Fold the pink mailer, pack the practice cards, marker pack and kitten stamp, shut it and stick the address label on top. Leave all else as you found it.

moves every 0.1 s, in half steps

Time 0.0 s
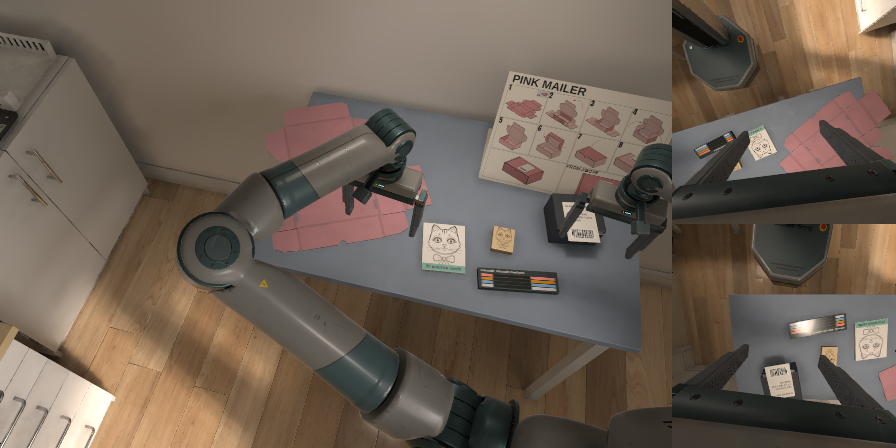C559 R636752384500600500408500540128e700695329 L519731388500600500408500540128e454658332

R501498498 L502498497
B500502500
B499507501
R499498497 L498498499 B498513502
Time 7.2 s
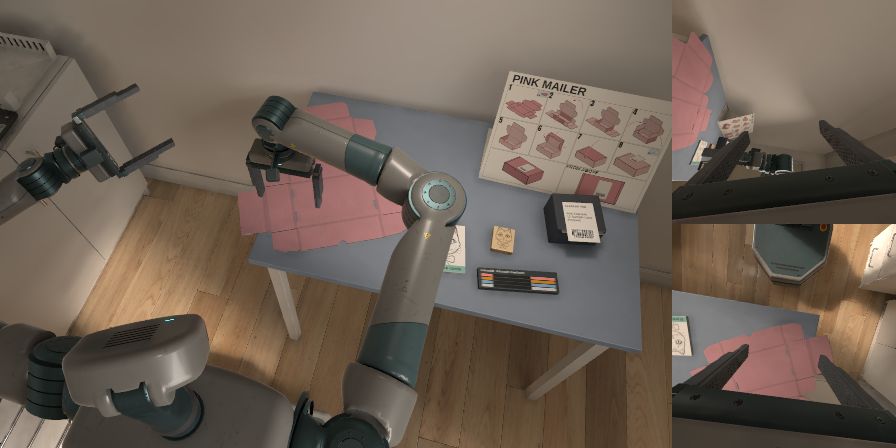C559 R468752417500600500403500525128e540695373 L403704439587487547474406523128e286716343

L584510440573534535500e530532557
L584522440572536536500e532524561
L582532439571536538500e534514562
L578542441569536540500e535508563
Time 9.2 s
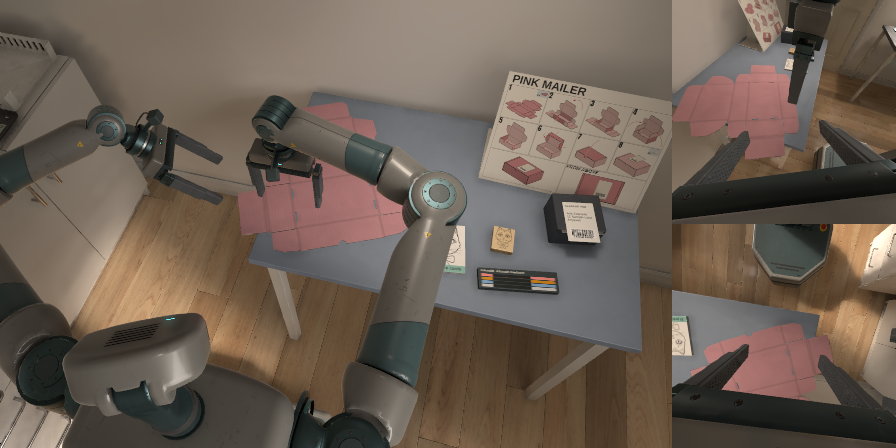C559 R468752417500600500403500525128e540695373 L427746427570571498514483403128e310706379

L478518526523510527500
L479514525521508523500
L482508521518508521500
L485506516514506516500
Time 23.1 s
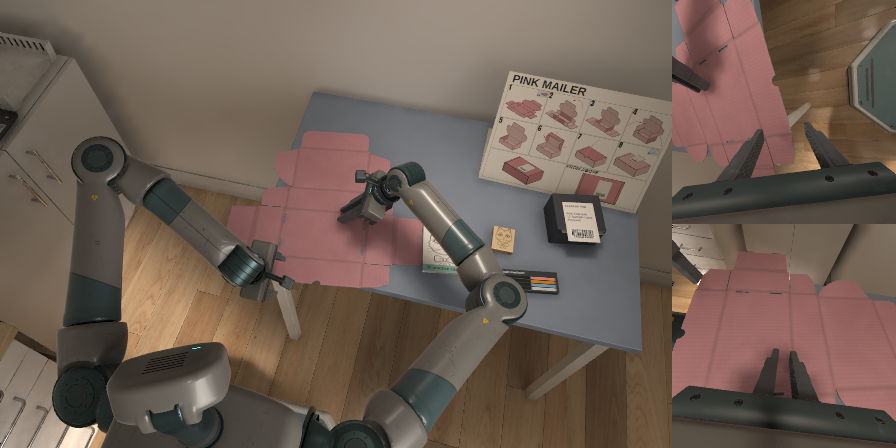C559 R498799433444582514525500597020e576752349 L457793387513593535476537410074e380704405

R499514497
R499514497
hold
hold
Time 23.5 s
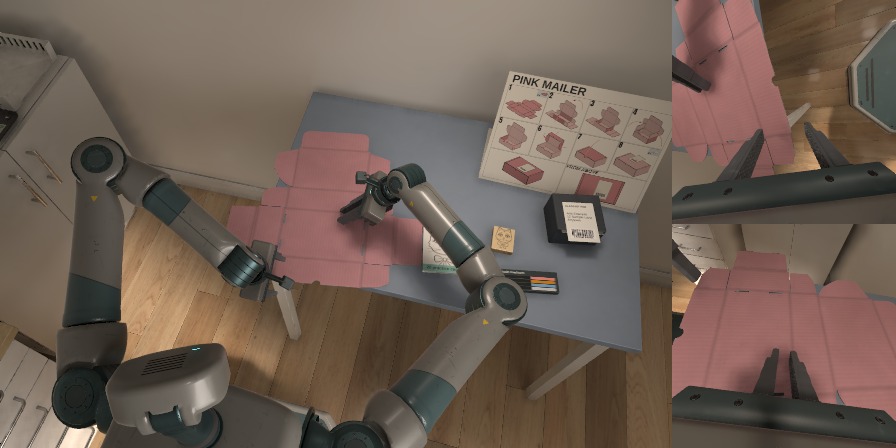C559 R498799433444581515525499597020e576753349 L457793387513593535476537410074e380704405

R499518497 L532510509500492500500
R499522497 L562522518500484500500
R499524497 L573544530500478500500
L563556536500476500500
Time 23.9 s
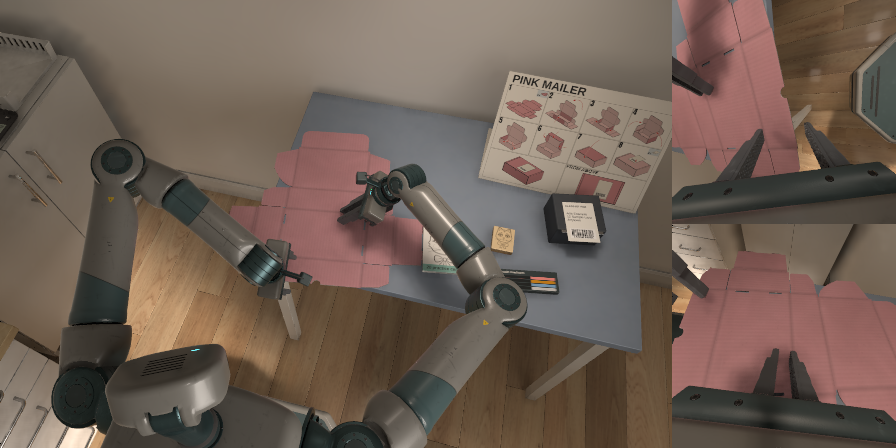C559 R498799433443581515525499597020e576753348 L465797390510593536484537408074e388707406

L539534539e540528504
L521500537
L510458537500498496500
L506432539498502492485
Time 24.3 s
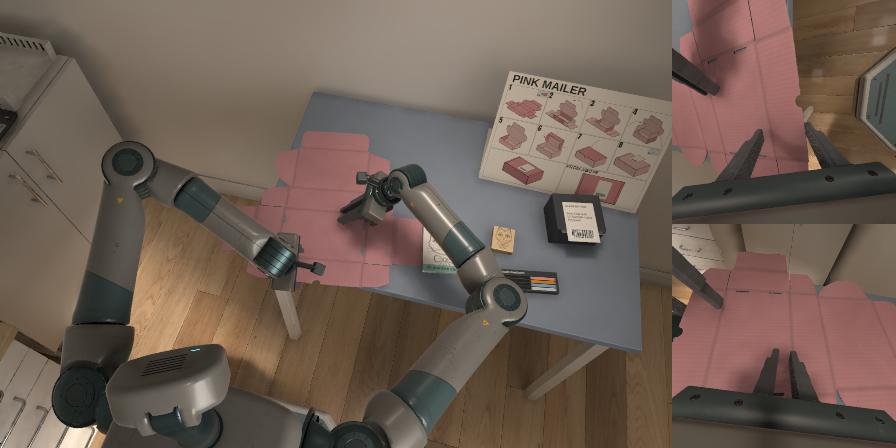C559 R498799433443581516526499597020e577753348 L469797395508593536489536408074e392709407

L507426548493504486500
L512432562484506480500
L509454575474506478500
L505472584466506476500
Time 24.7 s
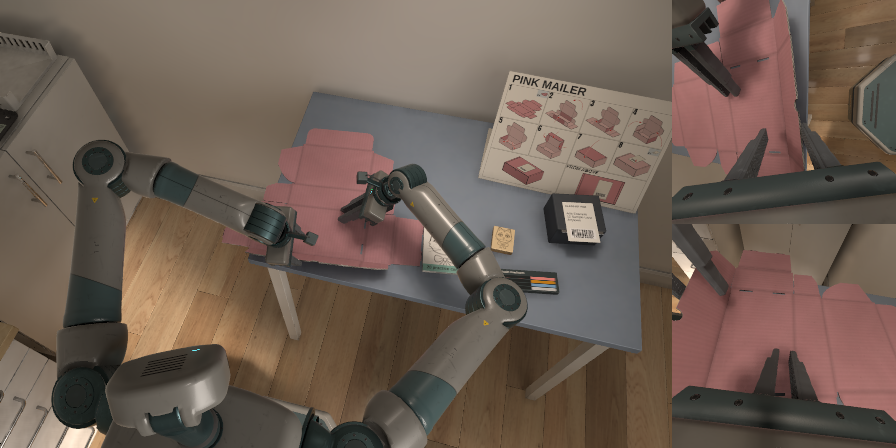C559 R498799433444581516526499597019e577753348 L470788402516595528489530405060e379707406

R495524492 L505494589461506472500e407562504
L504512586459504471500
L505528577462502473500
L504538564467502477500
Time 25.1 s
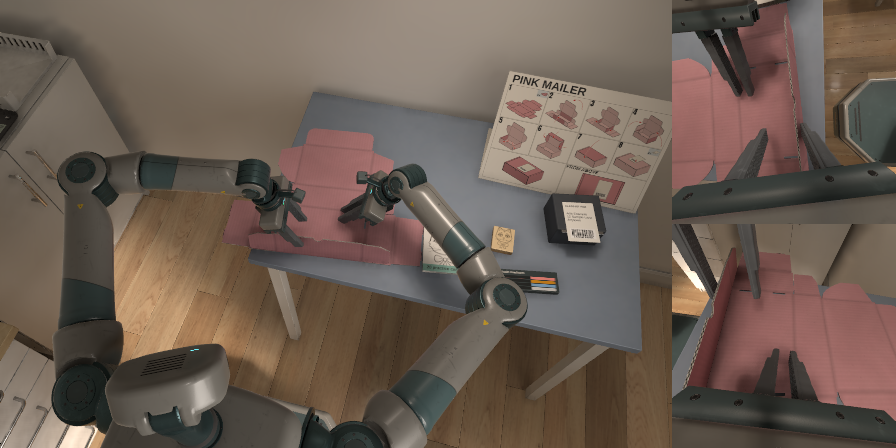C559 R498799433444581516526499597019e577753348 L472789416532595503489506401060e367718407

L502544549478500483500
L501546536
L499540523
L499534516
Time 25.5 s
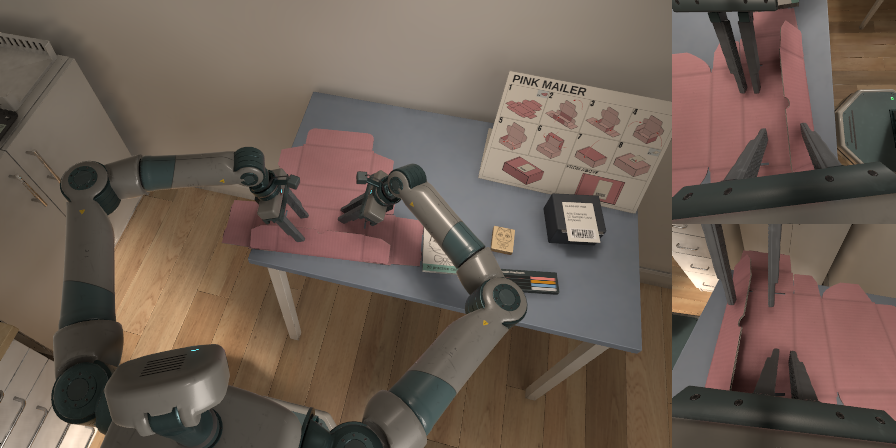C559 R498799433444581516526498597019e577753348 L472793421538592494489498401061e364726408

L499534513
hold
L498530511
hold
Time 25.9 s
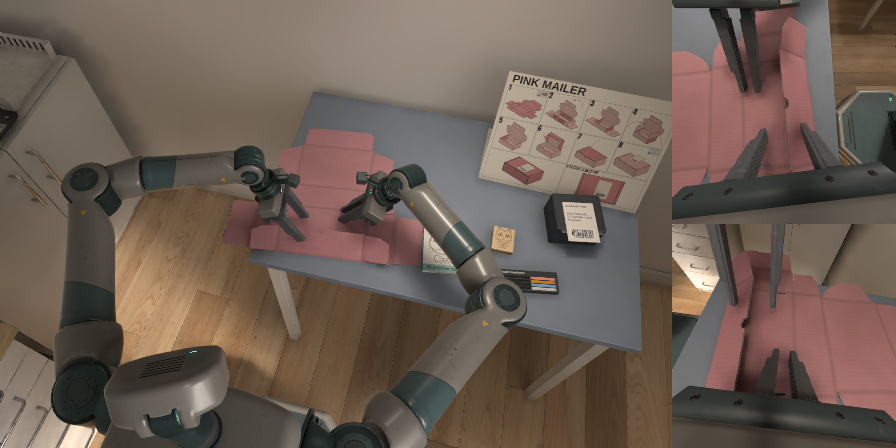C559 R498799433444581517526498597019e576753348 L472794421538592493489497401061e364728408

hold
hold
hold
L497524508
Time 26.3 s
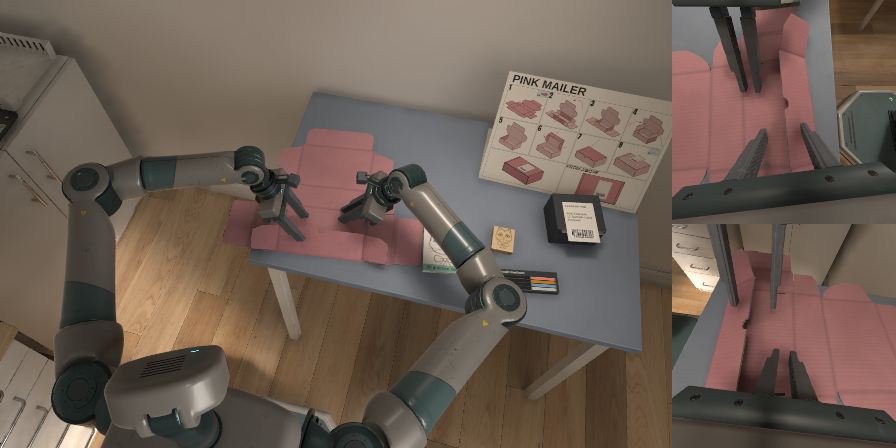C559 R498799433444581516526498597019e576753348 L472794422538592493489497401061e364728408

hold
hold
hold
hold
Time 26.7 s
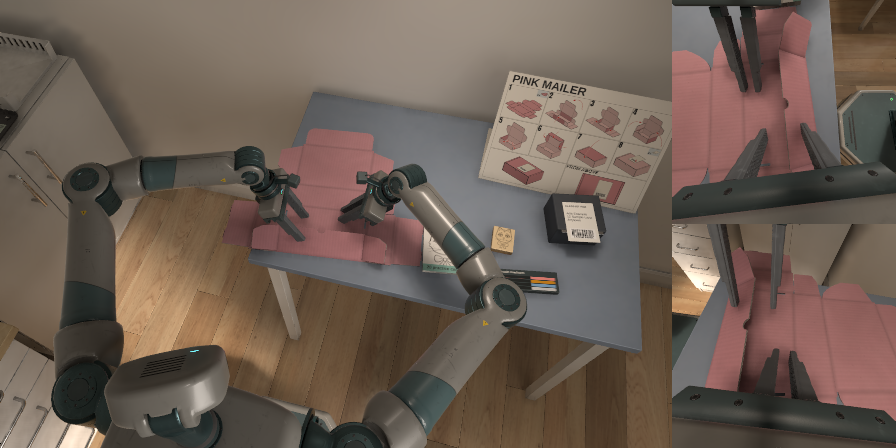C559 R498799433444581516526498597019e576753349 L472795422538592493489497401061e364728408

hold
hold
hold
hold
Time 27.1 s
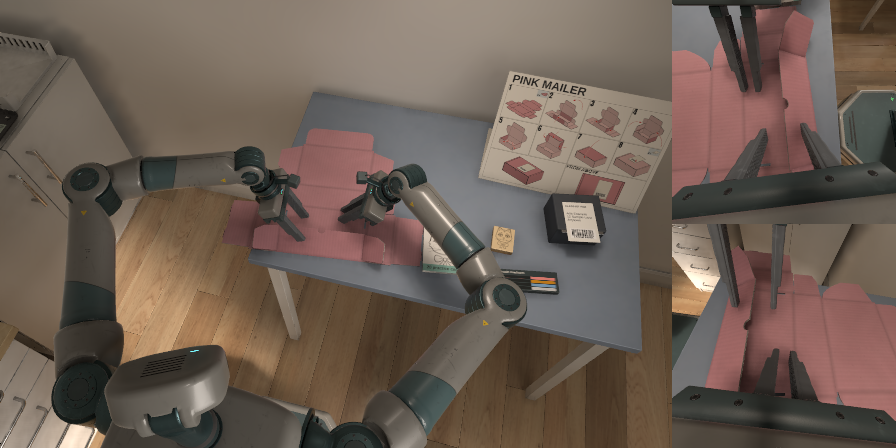C559 R498799433444581516526499597019e576753349 L472795422538592493489497401061e364728408

hold
hold
hold
hold
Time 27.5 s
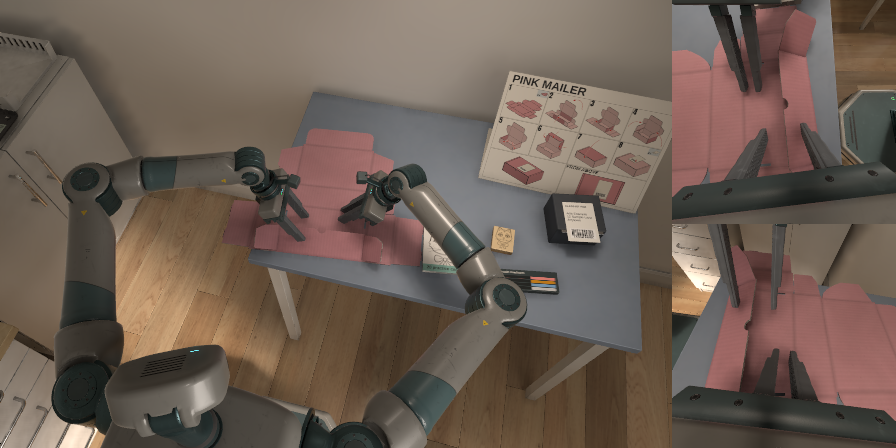C559 R498799433444581516526499597019e576753348 L472795422538592494489498401060e364728408

hold
hold
hold
hold
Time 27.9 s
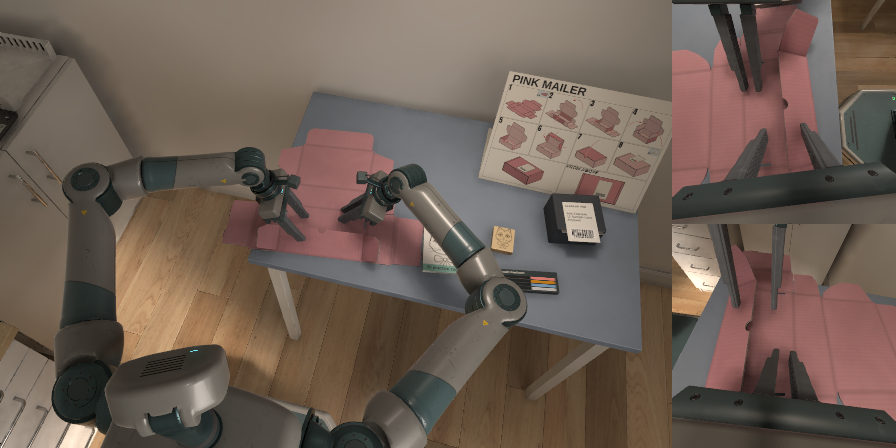C559 R498799433444581516526499597019e576753348 L472795422538592494489498401060e364728408

hold
hold
hold
hold
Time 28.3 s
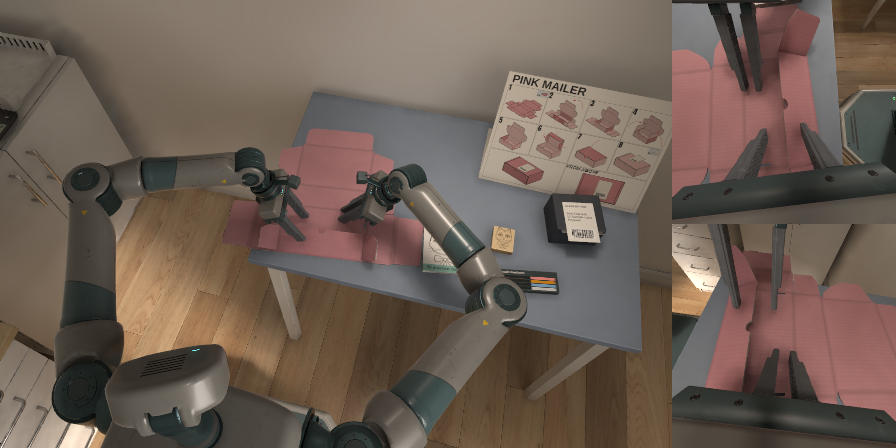C559 R498799433444581516526499597019e576753348 L472795422538592494489498401060e364728408

hold
hold
hold
hold
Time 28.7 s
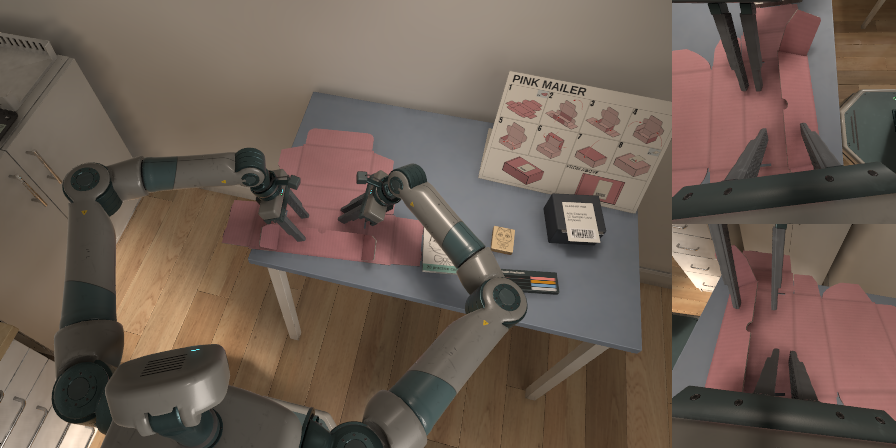C559 R498799433444581516526499597019e576753348 L472796422538592494489498401060e364728408

L497494493
L495474482508500503500
L493458467518500509500
L493454452526500515480
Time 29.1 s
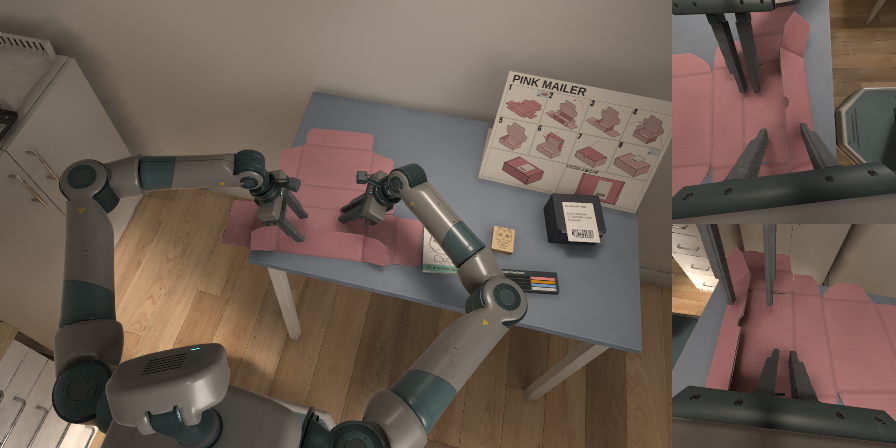C559 R498799433444581516526499597019e577753348 L472792419535594499489503401060e364725408

L492474438
L492500431508500505500e499478497
L489522424497502498500e487506499
L490530427492502495500e484518499
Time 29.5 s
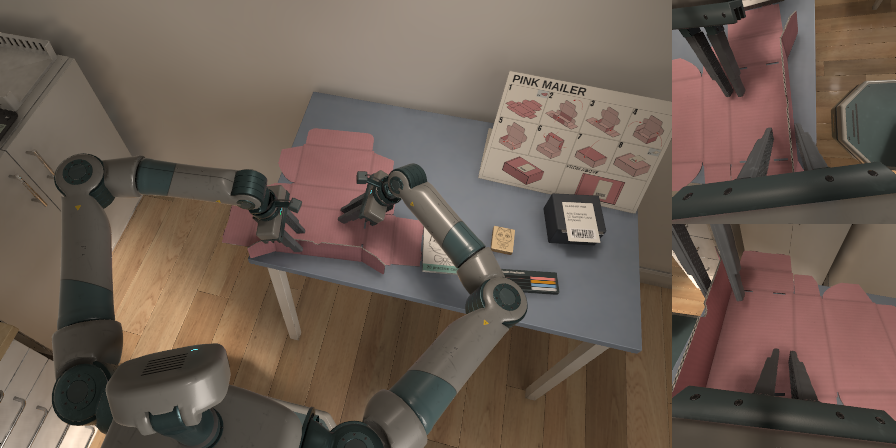C559 R498799433444581516526499597019e577753348 L470791409533594504489508401040e364719407

L492522445492502495500e484516499
hold
L499504487
L499502494
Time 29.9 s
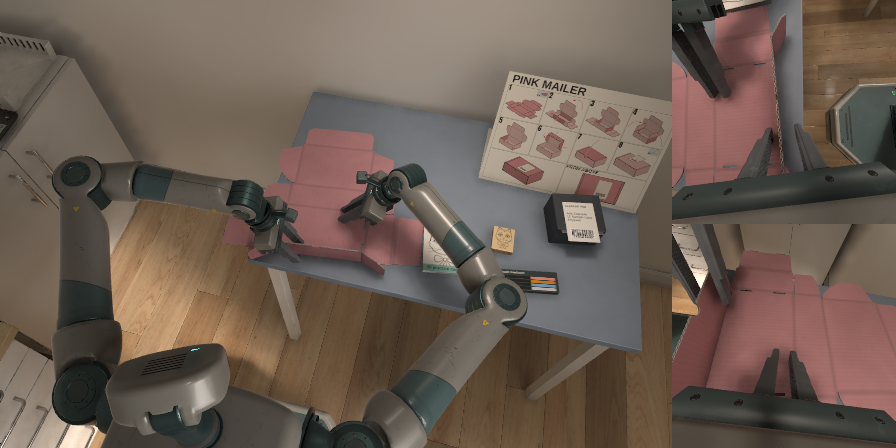C559 R498799433444581516526499597019e577753348 L470793403535594501489506401040e362721407

hold
L498500499500500500460
L500500500
hold
hold
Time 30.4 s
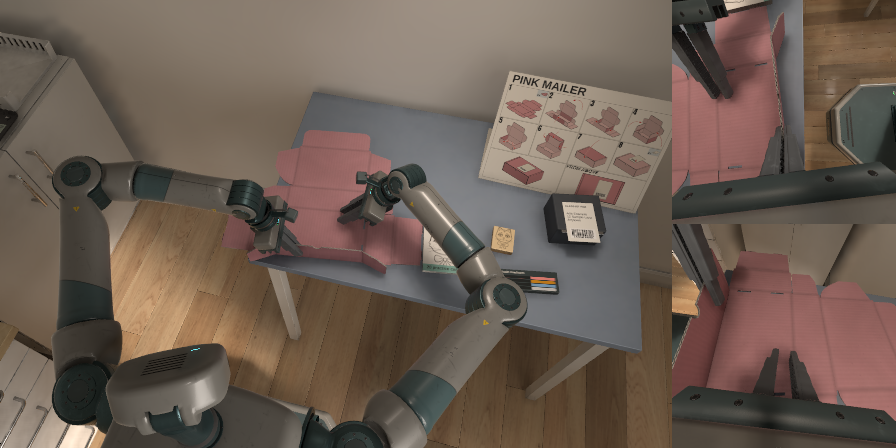C559 R497799433444581515525499597020e577753348 L470793404535594502488506401003e362721407

hold
hold
R499494497
R504466498497502501540 L494502494
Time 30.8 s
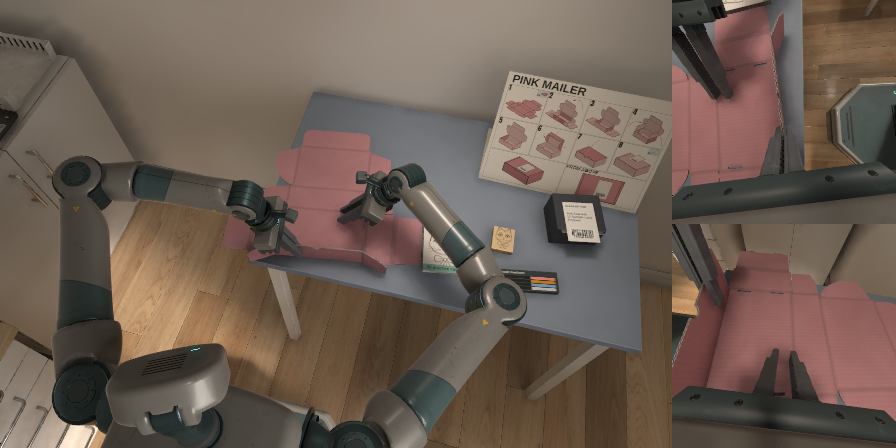C559 R497799433444581515525500597020e576753349 L470793404535594502488506401002e362721407

R528440504490514515540 L481502493497506501500
R559416512484528532540 L464502489497514501500
R586416517475538546540 L451502488498520499500
R602422523471544553540 L450500489498522499500
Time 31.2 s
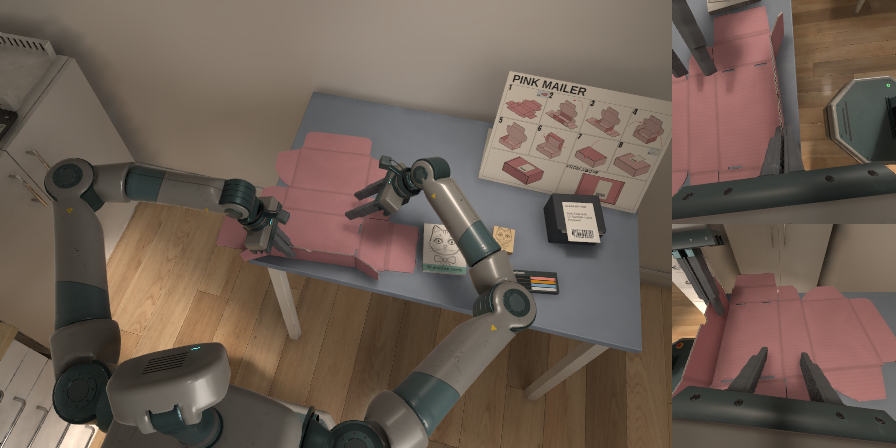C559 R507787435433572516538515591061e580751345 L465793402535594499481506402002e358721406

R609432527472546555500 L459498493497516493500
R613442527472546555500 L473492497497508486500
R615464529472546555500e521526468 L484490499496502481500
R606490530473544554500e512536474 L488486500493500477500
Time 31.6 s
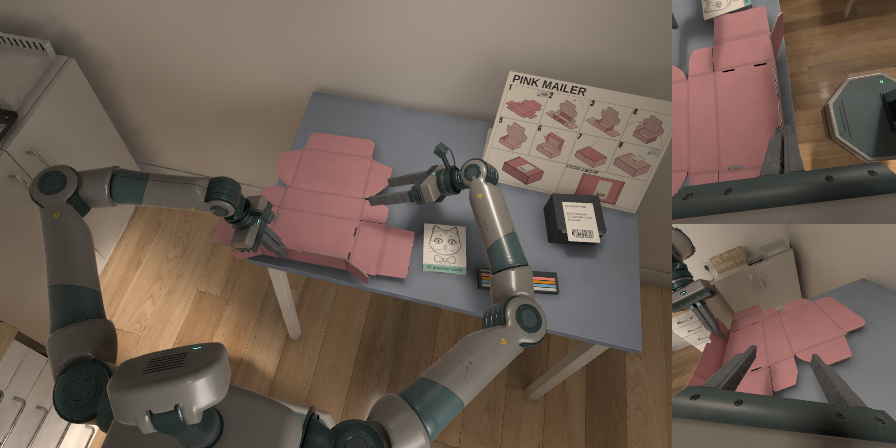C559 R525779440419553525551543575100e585754339 L461792402541591495476506403002e349724403

R571538527479536544500e502552478 L491486499493500477500
R529572521486526529500 L491486499492500478500
R501570510492514516500 L493490500495500485500
R495544504 L496494500497500491500
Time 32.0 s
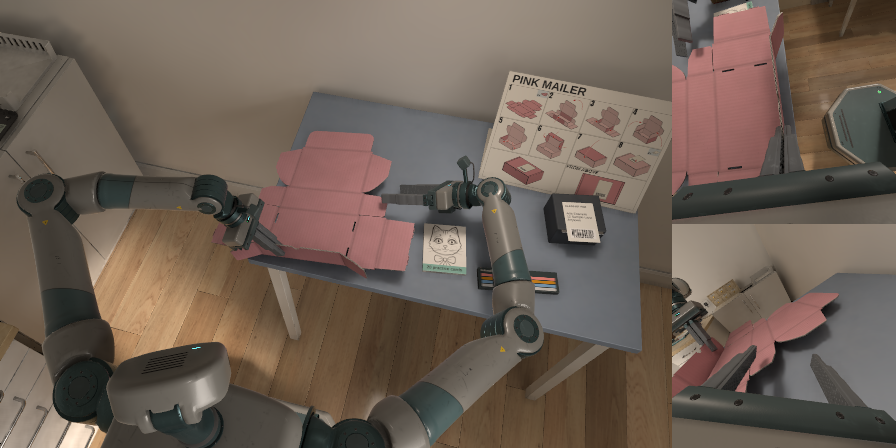C559 R531788443415541532552557563100e585762336 L459790402550587492476505403002e342728401

hold
hold
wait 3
R497498498
R497496498
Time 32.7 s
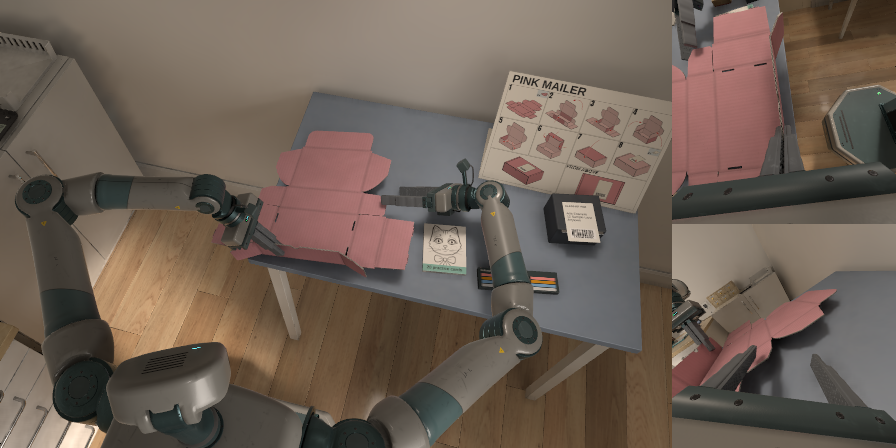C559 R531789443415541533552558563100e585764335 L459790402550586492476505403002e341728400

hold
hold
hold
R463498505
R429498514
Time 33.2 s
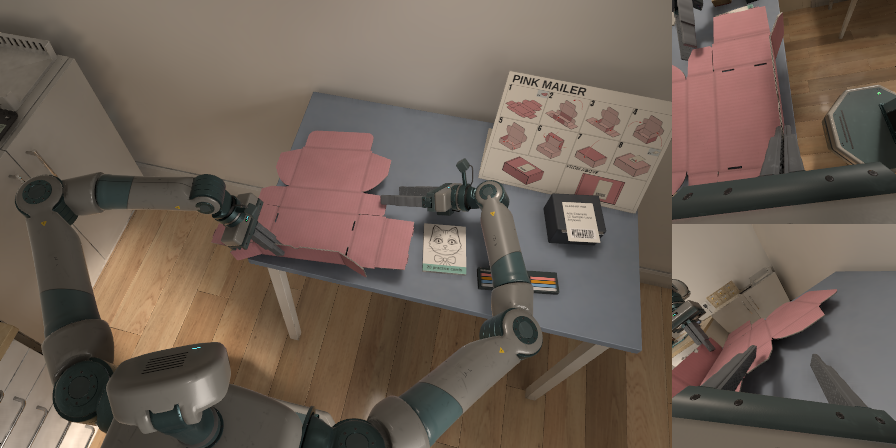C559 R530789443415541533552558563100e585764336 L459790402550586492476505403002e341728400

R399498523500498500500
R397498524
R424498518 L502508497502500508500
R457498508 L507514497505500518500
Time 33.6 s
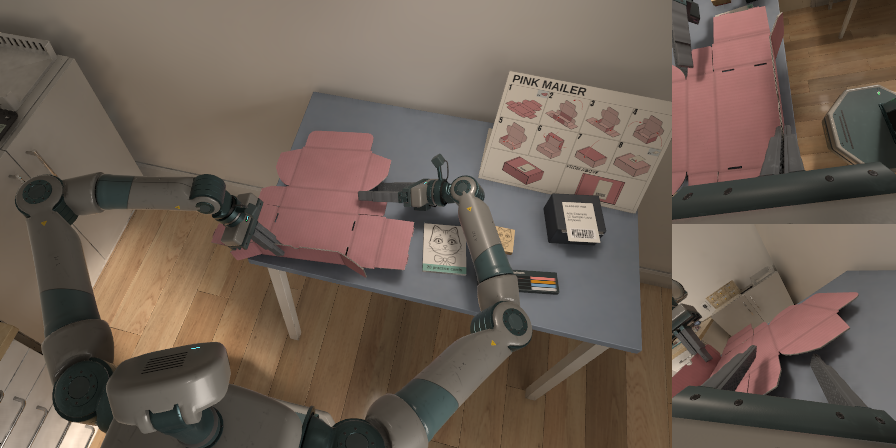C559 R515789447415541532552558563100e580765340 L459790402550587492476505403002e341728401

L510520495507498526500
L512518496508500529540
L508514495506500520540
L504506498504500512540
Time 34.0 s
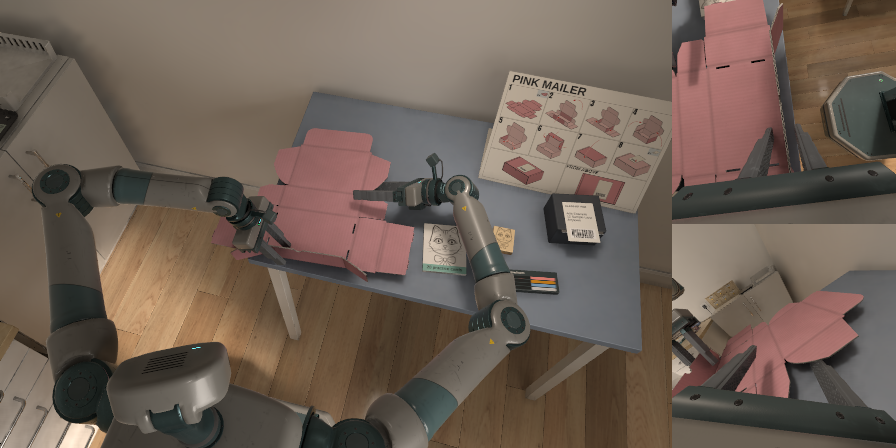C559 R513789447415541532552558563100e580765341 L461793402536593496476505403042e352724404

L499500497502500504540
L498498499502500501537
hold
L503500502
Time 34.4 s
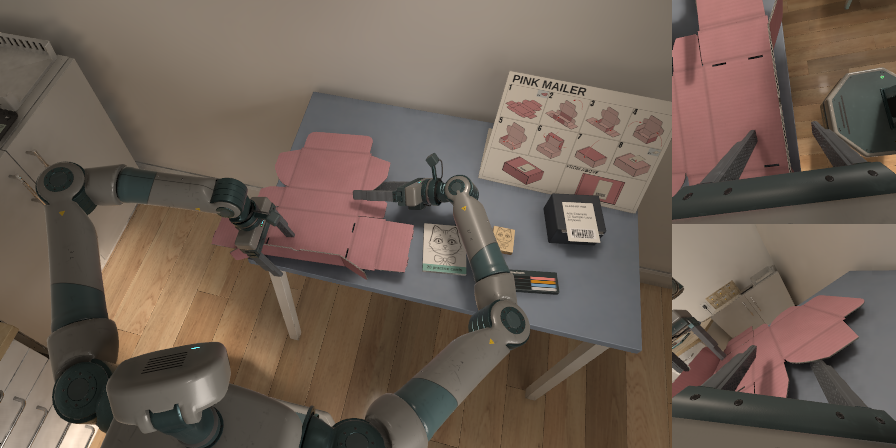C559 R513789447415541532552558563100e580765341 L461794402535594497476505403100e353723405

L522502514
L541506529
L556508543e563506517
R499498497503498499500 L559510545e561504516
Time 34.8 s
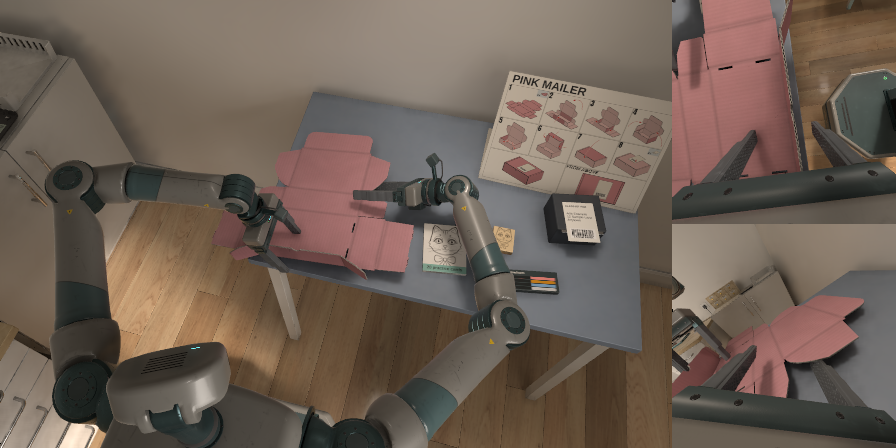C559 R513789447415541532552558563100e580765341 L466795406534594496476505403100e358724406

R494490487512490493500 L543514533500500500500e549512512
R487482475519482486490 L524520518e526514507
R483474470522478484500 L508524505
R483470470521480485500 L502528501
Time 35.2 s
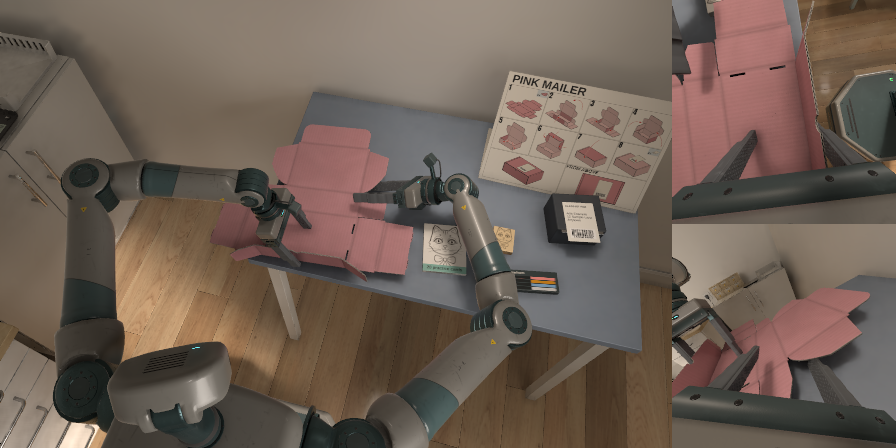C559 R512788445415543529550550571090e581764340 L472797410534594496476505403100e364725408

R484466473520482487500 L500530500
R486466474519482489485 L498532499
R486468474519482489500 L499526497
R484474473519482489500
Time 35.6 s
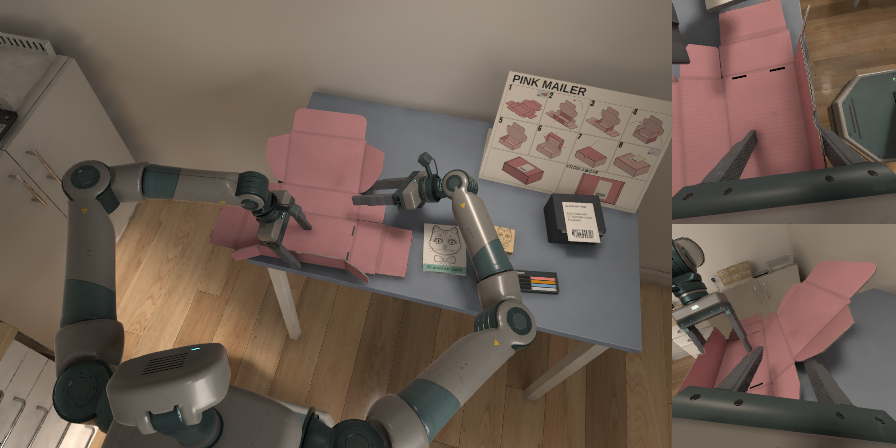C559 R510783441415546526546538580076e582762340 L472799410535594497476506403100e364726408

R482476472520482491500
R482478472520482491484
R481482471520482491500
R482490472520484491500
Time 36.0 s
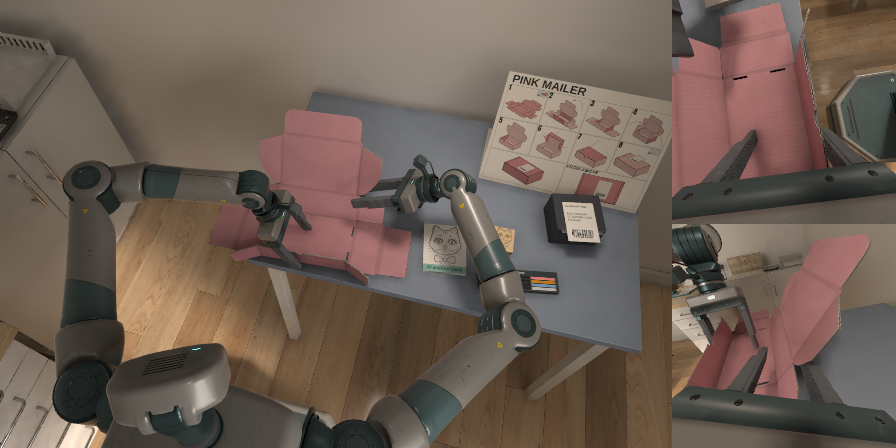C559 R508780436416548524540526588061e584760338 L472800410534594496476504403100e364726408

R481494471522484492500
R482500469522482492490
R481510464525480487500
R478524457525476483479
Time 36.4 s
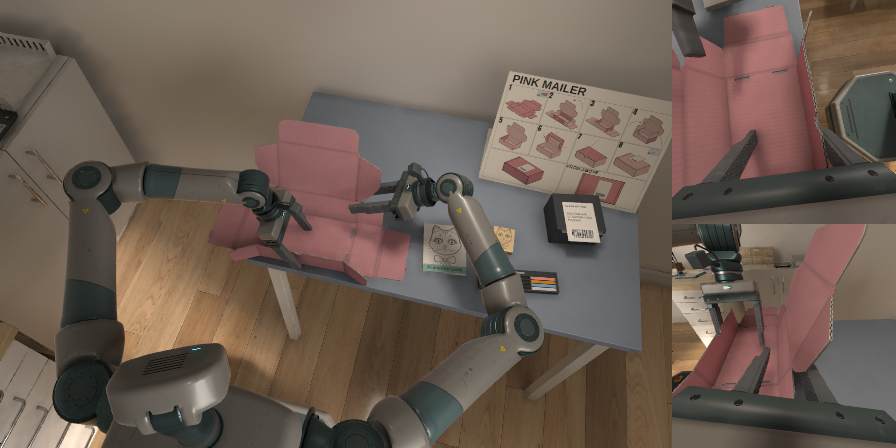C559 R505779432416550522533513593051e585761336 L472800410534594495476503403099e365727408

R480544461522480481500
R484558473515486484500e502510494
R493556493509492489500e494514501
R501542510
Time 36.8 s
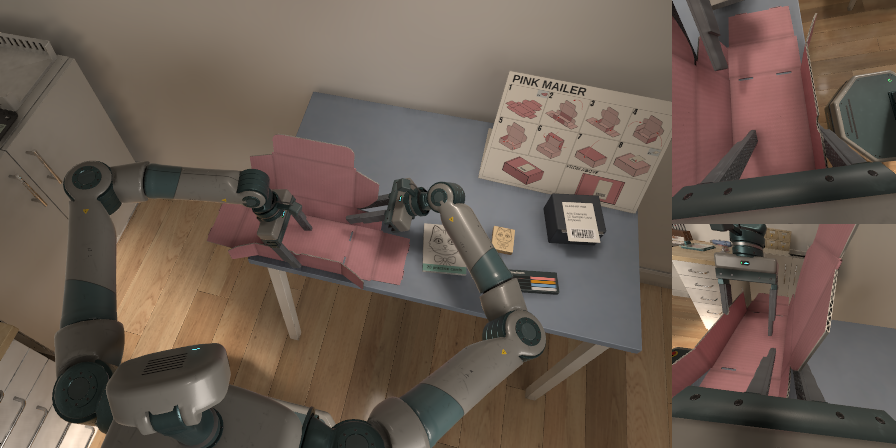C559 R503787427419555520525501597030e586763334 L472800410534594494475503403100e365727408

R501524513
R502512508
hold
hold
